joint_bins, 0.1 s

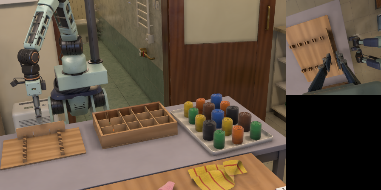R joints 14 28 -18 111 12 43 52, 427 -225 102, 0 -1 -100, -100 2 0, 22. Torso joints 373. Base. Camera 1978 -191 801, -88 26 -39, 30 95 -5

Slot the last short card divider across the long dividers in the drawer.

128 129 128 128 129 127 128 41 128 128 128 128
